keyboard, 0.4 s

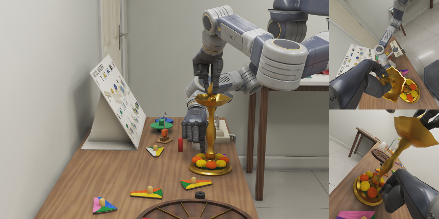R 113 503 1448, 4 94 -35, -18 -33 -92, 0, tips 21 44 81, 19 40 121, 6 43 74, -10 40 66, -22 39 60. L 138 301 1412, -1 100 1, 13 1 -99, 19, tips 19 -29 125, 24 -65 126, 4 -62 125, -10 -43 56, -22 -42 51. Base. Camera 1330, 0 25 97, 100 0 0

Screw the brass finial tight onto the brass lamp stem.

L> d1 q5 z12 thumb -1 11 1 index 0 -9 0 middle 0 -10 0 ring 0 1 2 little 0 1 1
